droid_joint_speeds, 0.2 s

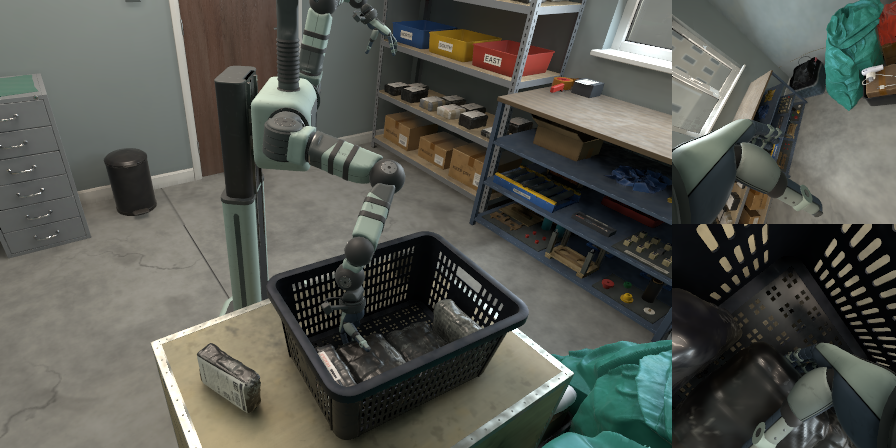R joints 83 11 -61 99 -54 24 -139, 313 -566 54, 44 -67 -60, -32 51 -80, 81, tips 11 -25 96, 18 89 104, 4 89 106, -11 90 102. L joints 170 -5 -83 100 -79 -41 -7, 323 433 558, 0 0 -100, -100 0 0, 81, tips 13 10 103, 18 -89 104, 3 -89 105, -11 -90 102. Torso joints 685. Base. Camera 284 -1326 927, -5 84 -55, 100 8 4

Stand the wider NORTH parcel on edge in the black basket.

[0.14, -0.04, -0.12, 0.17, -0.12, -0.05, -0.13, 0.00, 0.000, 0.000, 0.000, 0.000, 0.000, 0.000, 0.000, 0.000, 0.000, 0.000, 0.000, 0.000, 0.01, 0.02, -0.01, 0.00, 0.00, 0.00, -0.01, 0.00, 0.000, 0.000, 0.000, 0.000, 0.000, 0.000, 0.000, 0.000, 0.000, 0.000, 0.000, 0.000, 0.000, 0.000, 0.000, 0.00]
